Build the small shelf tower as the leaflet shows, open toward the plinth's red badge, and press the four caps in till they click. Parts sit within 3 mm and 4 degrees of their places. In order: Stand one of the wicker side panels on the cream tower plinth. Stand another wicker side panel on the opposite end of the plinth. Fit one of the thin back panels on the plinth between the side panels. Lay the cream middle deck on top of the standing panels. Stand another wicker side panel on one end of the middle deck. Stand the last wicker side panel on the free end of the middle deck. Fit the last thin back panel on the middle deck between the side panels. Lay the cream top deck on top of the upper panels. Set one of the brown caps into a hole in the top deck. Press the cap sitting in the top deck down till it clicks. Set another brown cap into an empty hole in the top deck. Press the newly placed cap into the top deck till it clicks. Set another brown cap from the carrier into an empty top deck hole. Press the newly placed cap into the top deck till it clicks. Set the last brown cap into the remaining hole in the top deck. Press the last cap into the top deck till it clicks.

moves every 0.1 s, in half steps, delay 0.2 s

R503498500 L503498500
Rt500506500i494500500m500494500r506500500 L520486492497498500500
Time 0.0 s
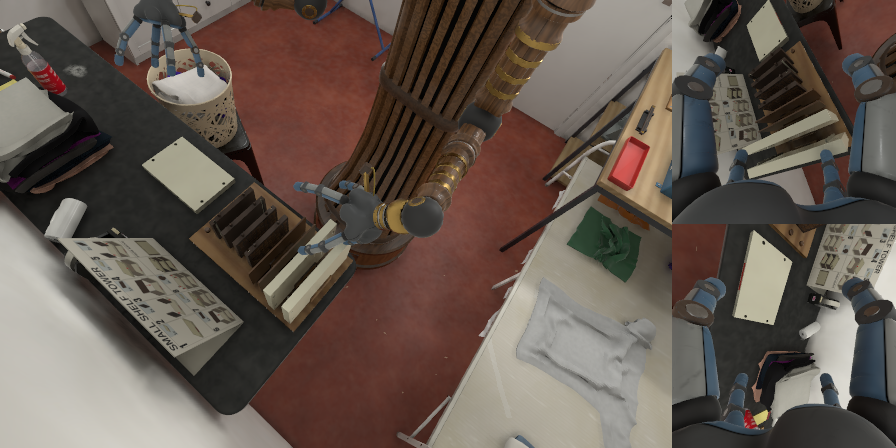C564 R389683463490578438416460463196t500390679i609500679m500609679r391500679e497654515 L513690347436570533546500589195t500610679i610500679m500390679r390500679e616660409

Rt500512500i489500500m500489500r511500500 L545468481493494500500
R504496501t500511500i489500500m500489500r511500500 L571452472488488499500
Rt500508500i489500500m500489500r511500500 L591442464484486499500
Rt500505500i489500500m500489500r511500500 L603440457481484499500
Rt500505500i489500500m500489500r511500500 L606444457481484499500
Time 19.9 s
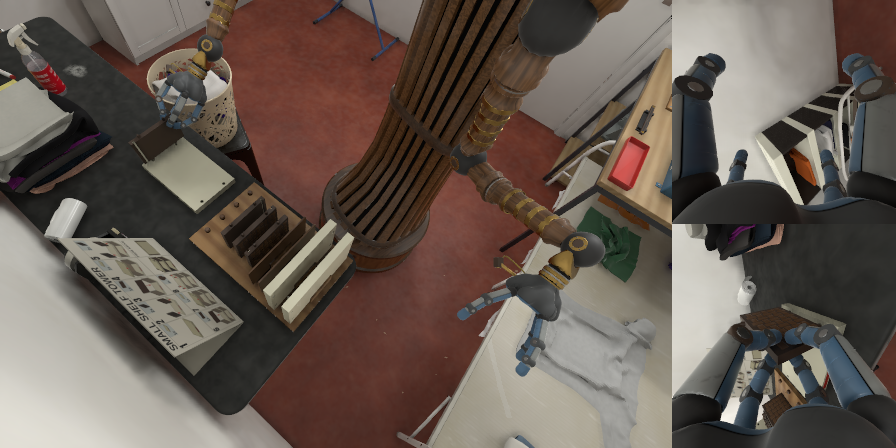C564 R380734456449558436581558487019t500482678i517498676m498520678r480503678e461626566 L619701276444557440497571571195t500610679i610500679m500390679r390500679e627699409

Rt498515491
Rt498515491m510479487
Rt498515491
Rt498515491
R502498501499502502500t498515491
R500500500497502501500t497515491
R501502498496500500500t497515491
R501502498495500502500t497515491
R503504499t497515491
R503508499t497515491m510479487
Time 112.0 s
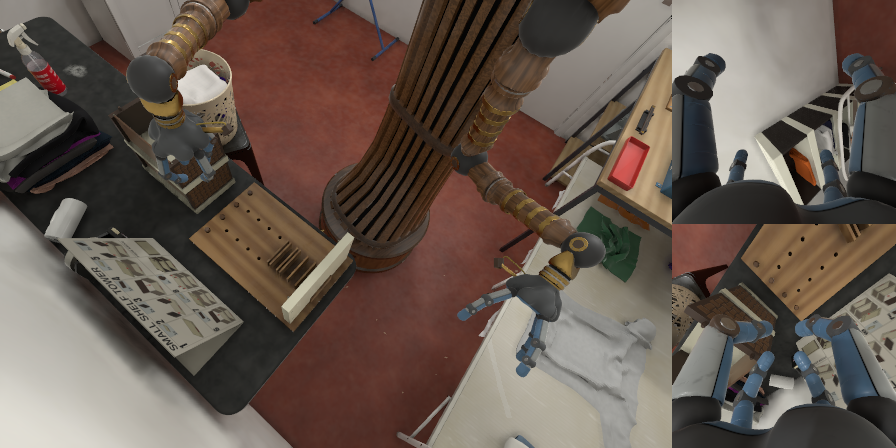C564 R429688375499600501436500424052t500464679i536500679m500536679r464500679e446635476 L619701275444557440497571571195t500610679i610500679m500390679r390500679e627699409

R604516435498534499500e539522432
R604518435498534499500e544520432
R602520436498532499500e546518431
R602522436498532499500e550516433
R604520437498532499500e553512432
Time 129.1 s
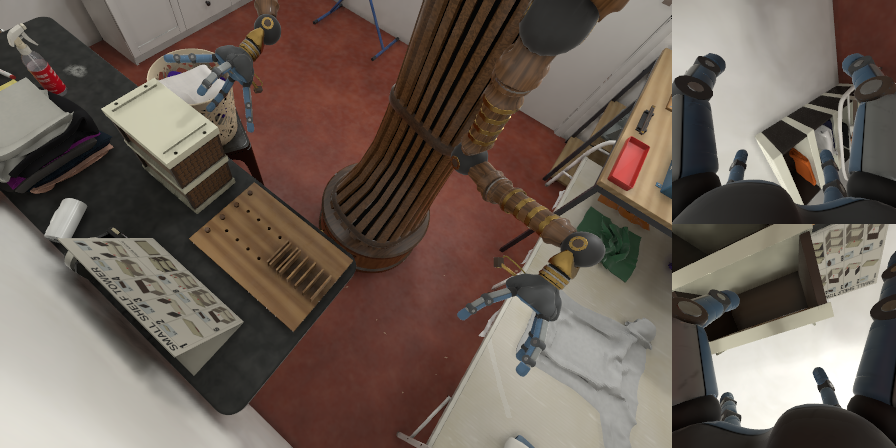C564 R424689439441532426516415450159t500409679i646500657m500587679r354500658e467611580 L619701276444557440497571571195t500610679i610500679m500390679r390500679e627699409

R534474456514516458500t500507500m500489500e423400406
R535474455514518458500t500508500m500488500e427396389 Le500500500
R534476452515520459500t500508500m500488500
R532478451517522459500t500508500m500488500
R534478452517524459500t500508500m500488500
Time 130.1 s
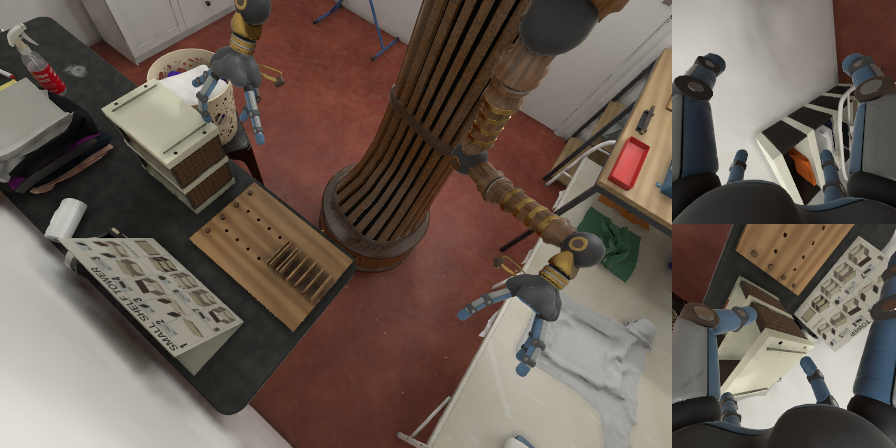C564 R443679414469587462433452444092t500438679i646500657m500550679r354500658e437562527 L619701276444557440497571571195t500610679i610500679m500390679r390500679e627699409

R529490454525534466500t500512498m500488488e481554438
R525504461528536465500t500512492m500489492e483564425
R520524467531536468500t500511489m500490496
R514552476526530475500t500511488m500493499
R508584488t500512491m500494499e494568448
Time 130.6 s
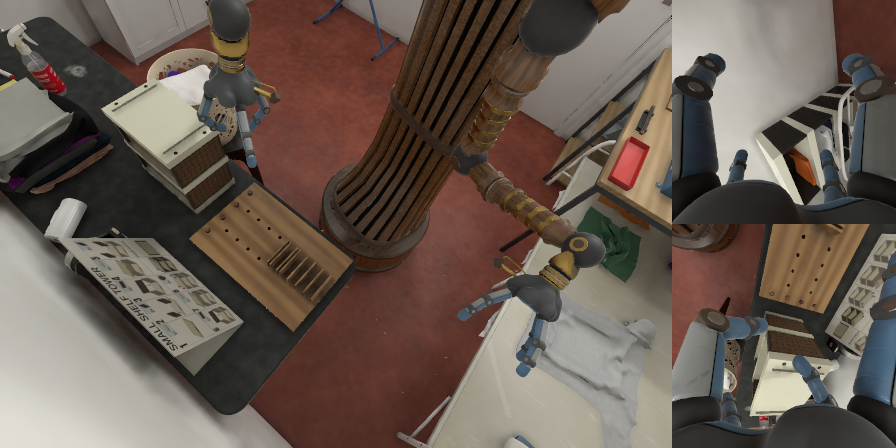C564 R452678403492599490408489463053t500458674i646500657m500530664r354500658e434565505 L619701276444557440497571571195t500610679i610500679m500390679r390500679e627699409

R502604501504504497500t500509495e495568469
R502610505t500507499e497570474
R500610504t500504500m500499500e499574479
R499610502t500504500e502576483
R499610502t500498499m500498499e505578480
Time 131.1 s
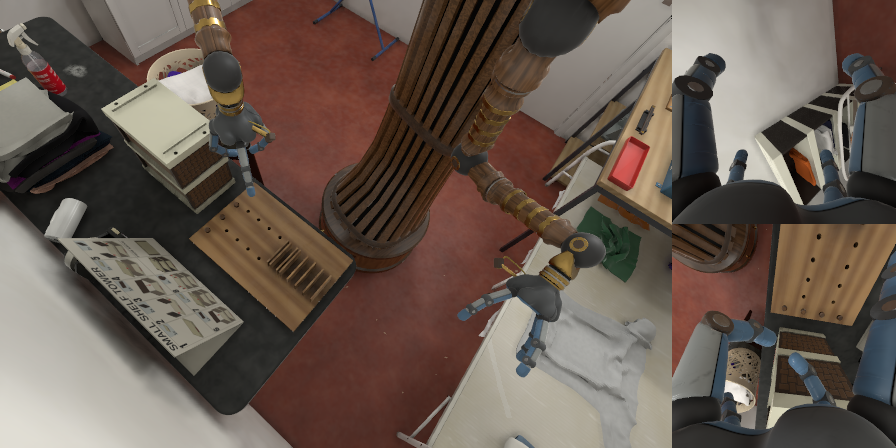C564 R454704401501600501404501473031t500473663i646500657m500523663r354500658e432582491 L619701276444557440497571571195t500610679i610500679m500390679r390500679e627699409

R499608502t500499498i498500502m500495498r502500502e509574477
R500610504t500501500i499500500m500499500r500499500e511578481
R497608505t500506499i498500501m500497498r501500501e513576486
R495598506t500508497i496500504m500493495r504500504e515570487
R491584509t500501501i503500497m500503502r499500499e514560493
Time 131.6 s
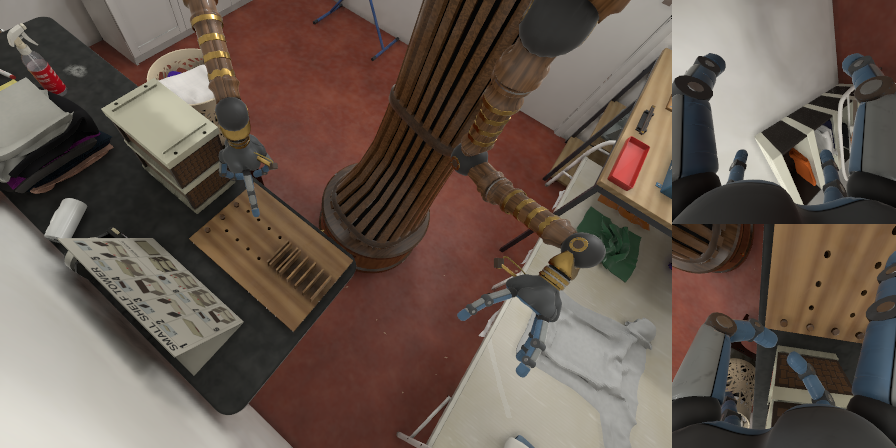C564 R453735401501600501404501473026t500475662i644500660m500520662r355500658e434603485 L619701275444557440497570571195t500610679i610500679m500390679r390500679e627699409

R489568513t500498502i505500496m500505503e512546499
R491546509i505500495e508530497
R494526508
R496512503
R499504502
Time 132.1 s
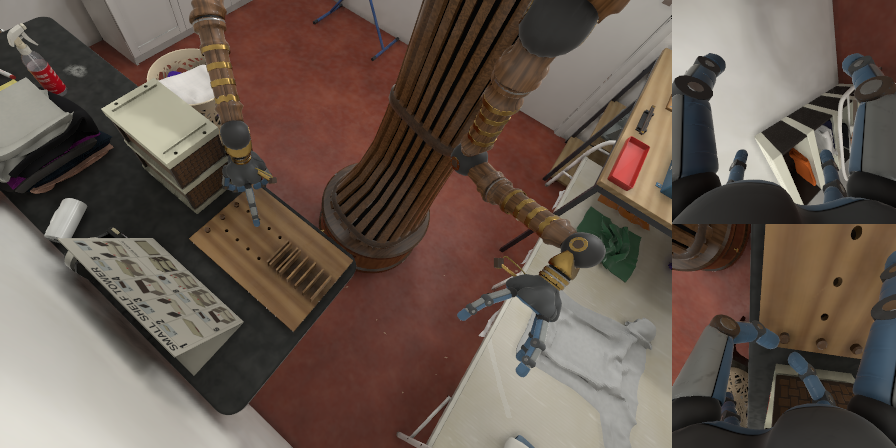C564 R451754403501600500404501473026t500477663i645500658m500523663r354500658e437617483 L619701276444557440497570571195t500610679i610500679m500390679r390500679e627699409

hold
hold
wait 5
R498500504
hold
hold
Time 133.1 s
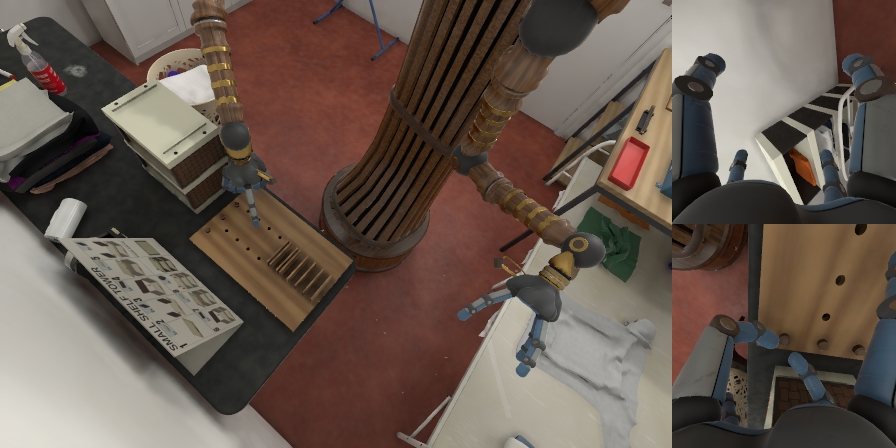C564 R450755403500600500404500473026t500477663i646500657m500523663r354500658e438619483 L619701275444557440497571571195t500610679i610500679m500390679r390500679e627699409

hold
R502512501
R502524501e511534501
R501526503e513542511
R501522503499500502500e511536510
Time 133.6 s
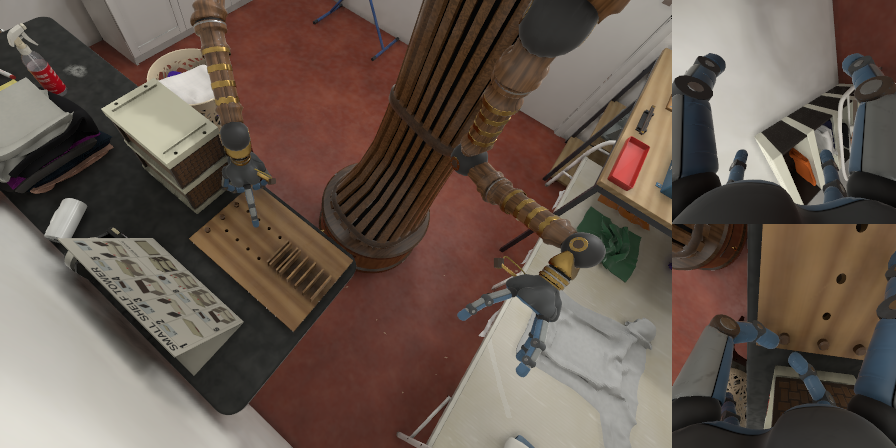C564 R450756403500600500404500473026t500477663i646500657m500523663r354500657e438620483 L619701276444557440497571571195t500610679i610500679m500390679r390500679e627699409

R501516503e507524503
R501508503
hold
hold
hold
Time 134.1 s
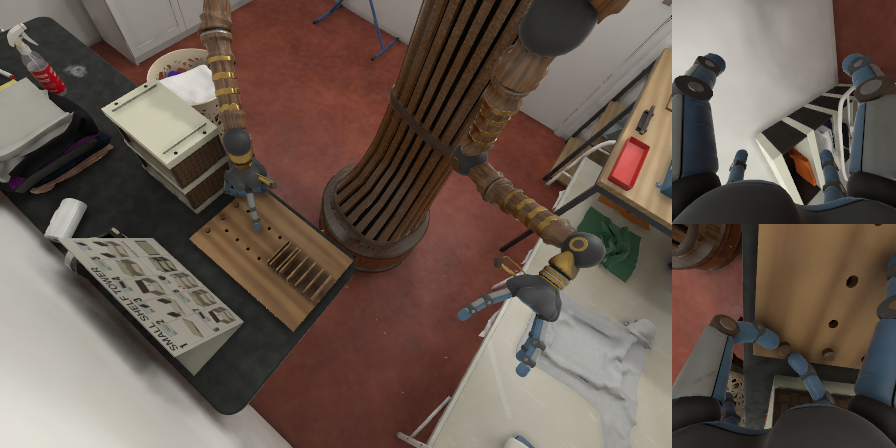C564 R450762403500600500404500472026t500477663i646500657m500523663r354500657e440627485 L619701276444557440497571571195t500610679i610500679m500390679r390500679e627699409

Rt500504500m500495500
hold
Rt500504500
Rt500504501m500496501
Rt500504501m500496501
Rt500499500m500499500
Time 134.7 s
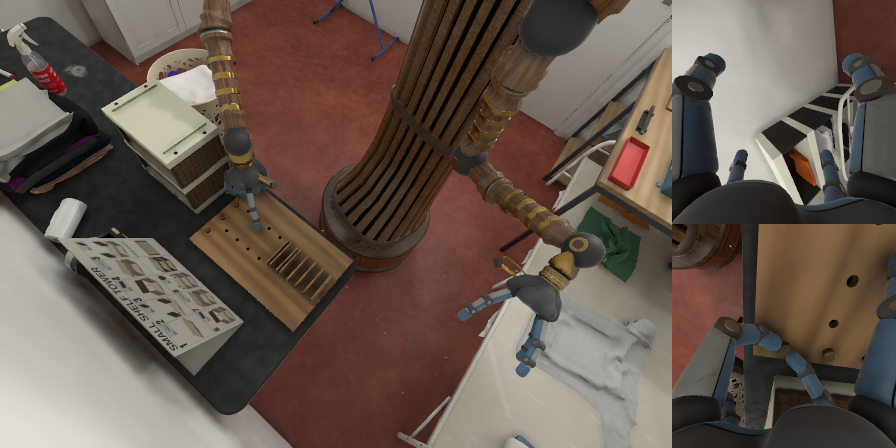C564 R450762404500600500404500472017t500482662i646500657m500518662r354500657e440627485 L619701275444557440497571571195t500610679i610500679m500390679r390500679e627699409

Rt500501498i498500502m500497497r502500502
Rt500503497i494500505m500495495r506500505
Ri492500506r508500506
Ri492500506m500496497r508500506
R500494500i492500506m500496498r508500506
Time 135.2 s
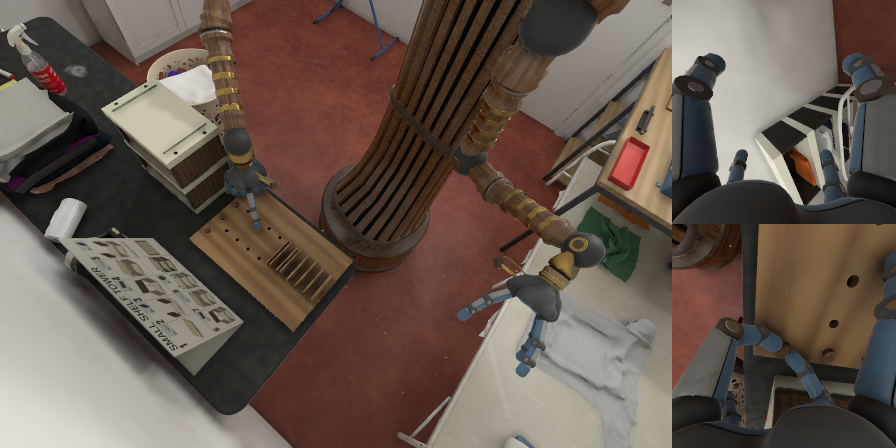C564 R450762404500600500404500472014t500483662i644500659m500516662r356500659e440627485 L619701275444557440497570571195t500610679i610500679m500390679r390500679e627699409

R500486500i492500506r508500506
R501478503i492500505r508500505
R502474501i492500505r508500505
R506464496i492500505r508500505
R512448493i493500504r508500505e490468497
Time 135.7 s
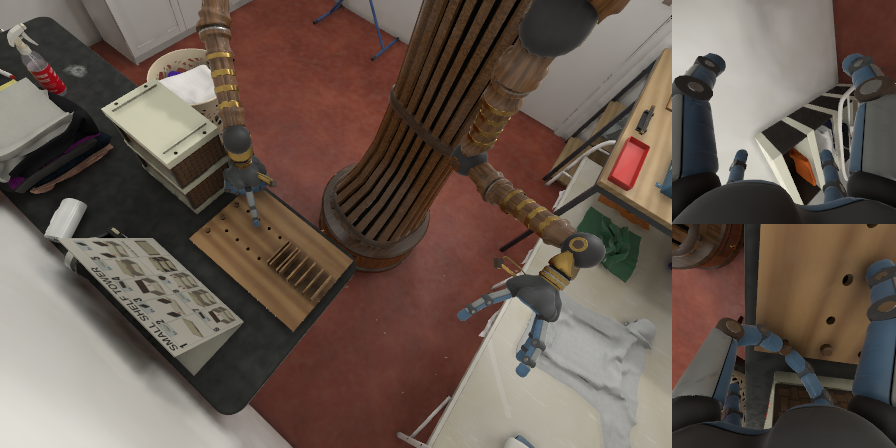C564 R450759404500600500404499472014t500483662i631500669m500516662r371500670e439626486 L619701275444557440497571571195t500610679i610500679m500390679r390500679e627699409

R514428493i492500504r508500504e487454500
R512410493i493500504r505500502e484444506
R508394497e482434509
R504382500i495500503r503500501e482426514
R500374500e484422519
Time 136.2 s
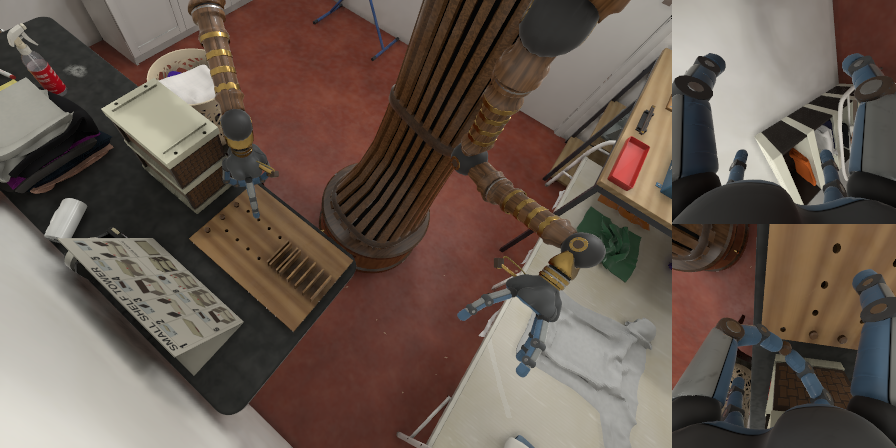C564 R453740401499600499404499472014t500483662i620500675m500516662r381500676e436615487 L619701275444557440497571571195t500610679i610500679m500390679r390500679e627699409

R501374503e488424521
R501374503e491420518
R502374501e494420513
R494378504503496499500e498426517
R480386508504486502500e501428516 Le496500498
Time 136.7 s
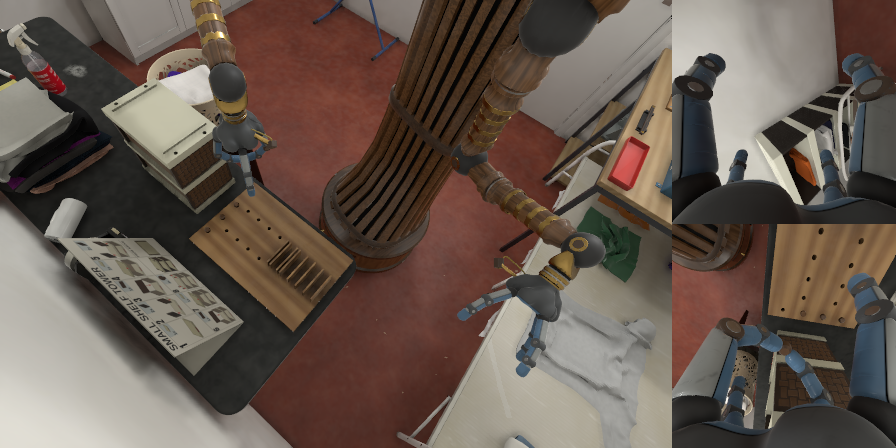C564 R453706401499600499404499472014t500483662i616500677m500516662r384500677e432593493 L619701276444557440497571571195t500610679i610500679m500390679r390500679e627699409

R454406518507476503500e503436517
R424436530508466506500e503452526
R408466536508462506500e503472526
R408486534508464506500e502484519
R432504527509470504500
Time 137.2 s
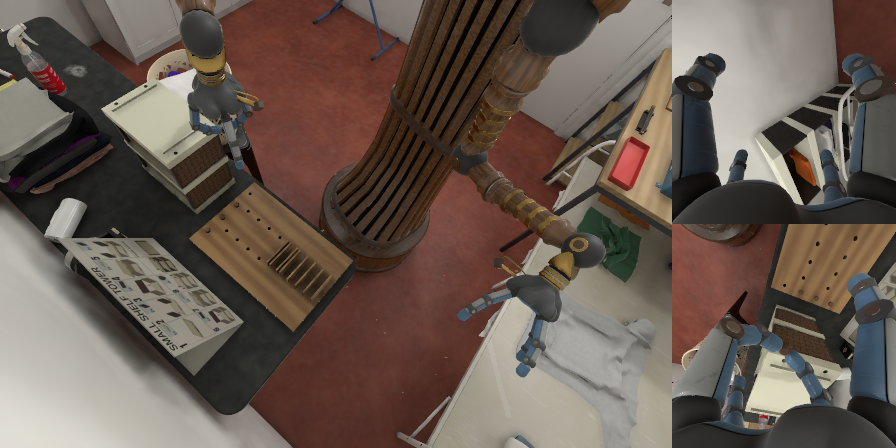C564 R443682405496600503410497456014t500483662i616500677m500516662r384500677e432574500 L619701275444557440497571571195t500610679i610500679m500390679r390500679e627699409

R458520518506478505500
R480528510505488504500
R494524504
R502516501
R504510502
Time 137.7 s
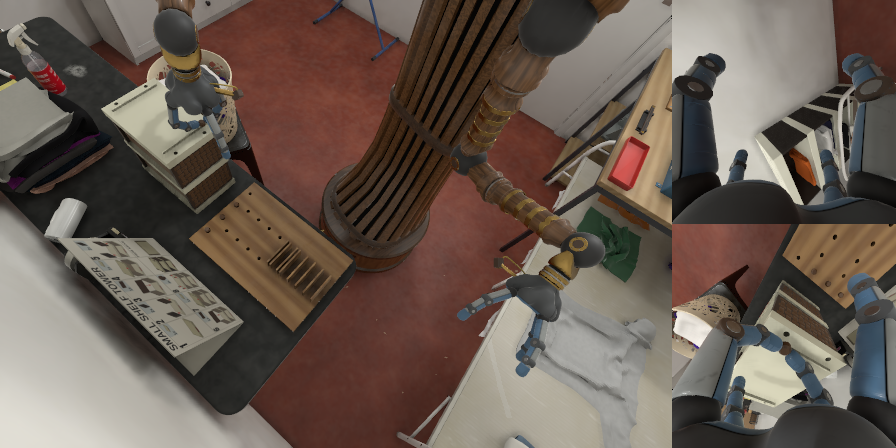C564 R426685411491599507424498435014t500483662i616500677m500516662r384500677e432574503 L619701276444557440497571571195t500610679i610500679m500390679r390500679e627699409

R501504503
hold
hold
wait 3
R502506501
R502512501
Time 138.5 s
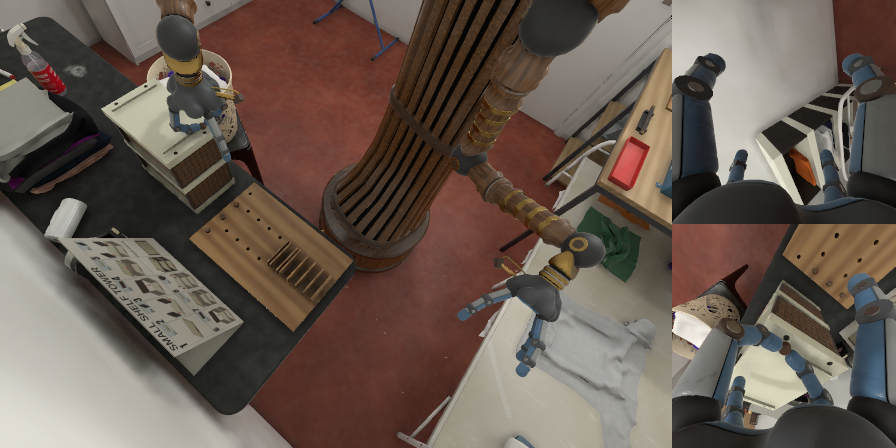C564 R426687411490599507424497435014t500483662i616500677m500516662r384500677e432576502 L619701276444557440497571571195t500610679i610500679m500390679r390500679e627699409

R500512500
R501512498
R503510499e500502491
R502508501
R501506503
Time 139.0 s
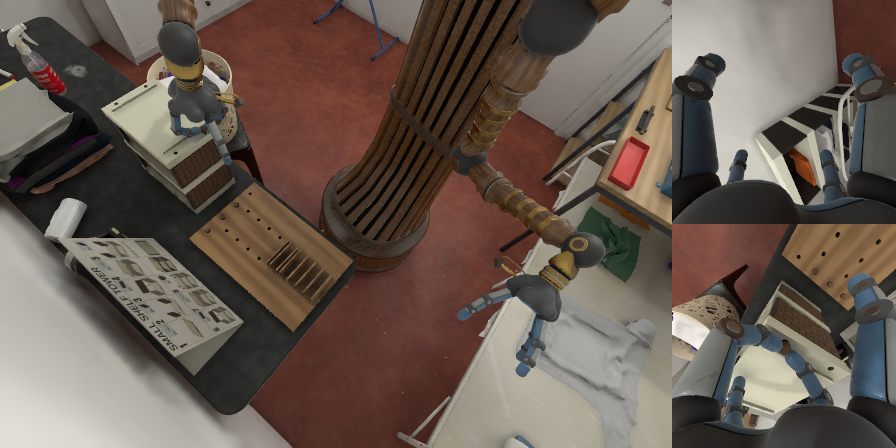C564 R426690411490599508424498435014t500483662i616500677m500516662r384500677e432578501 L619701276444557440497571571195t500610679i610500679m500390679r390500679e627699409

R503506504
hold
hold
hold
Rt500502499m500498499
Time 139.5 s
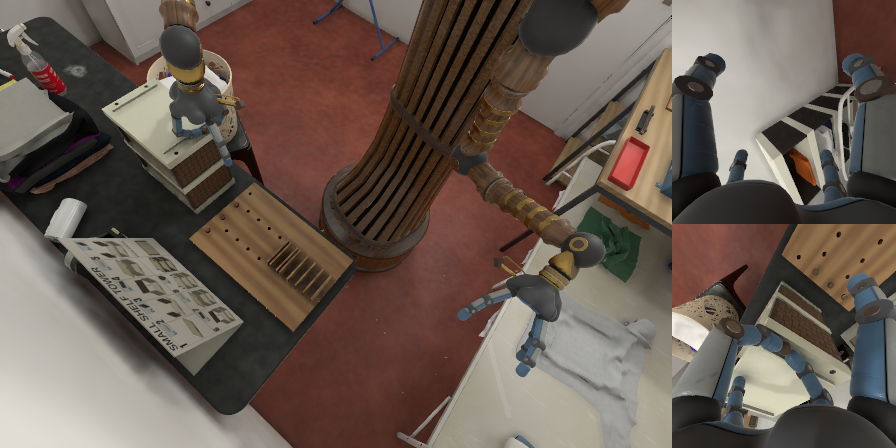C564 R426692411490599508424497435014t500483662i616500677m500517662r384500677e432578501 L619701276444557440497571571195t500610679i610500679m500390679r390500679e627699409

Rt500501500m500499500
Rt500499500m500501500
Rt500498500m500502500
Rt500497499m500502499
hold
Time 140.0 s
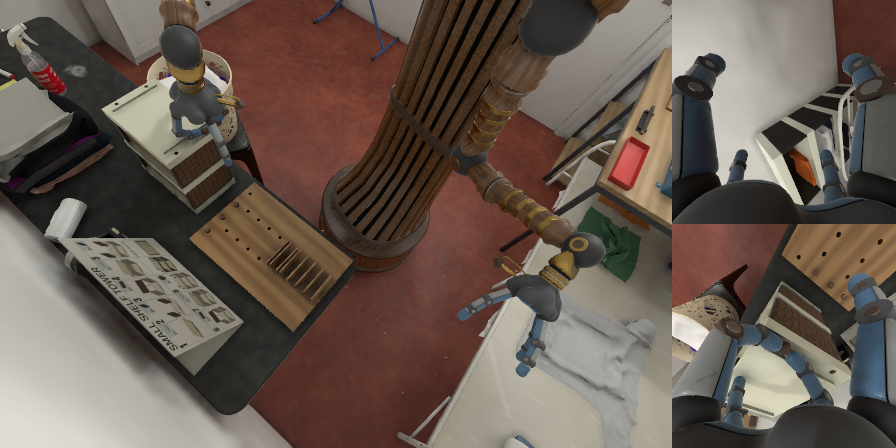C564 R426692411490599507424497435015t500483663i616500677m500517663r384500677e432578501 L619701276444557440497571571195t500610679i610500679m500390679r390500679e627699409

Rt500499500i506500497m500501500r495500497
Ri517500491m500501501r484500492
R502494501498498499500t500499501i523500486m500501501r483500490
R501484503495498496500i518500488r484500490
R501478503494500490500i513500490m500501500r485500489
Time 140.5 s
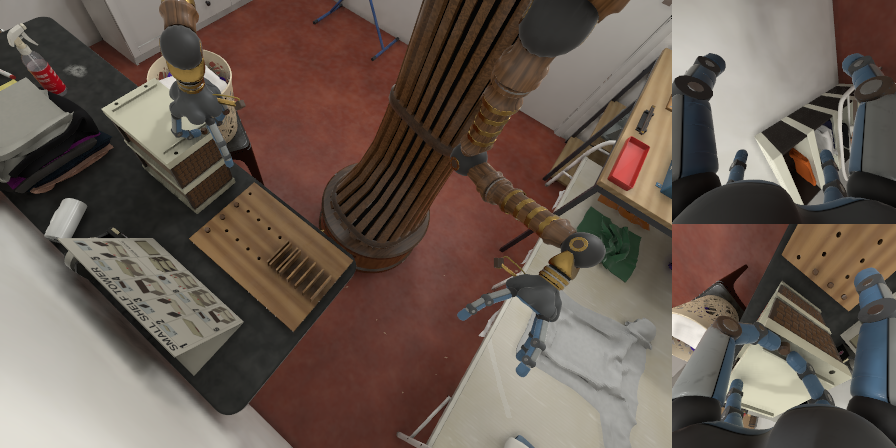C564 R426692411490599507424497435020t500480662i627500672m500520662r373500672e432578501 L619701276444557440497571571195t500610679i610500679m500390679r390500679e627699409

R501482503491500487500i508500493
R498490504492500489500i506500495r493500494
R499496502495500493500r497500497
R502496501r498500498
hold
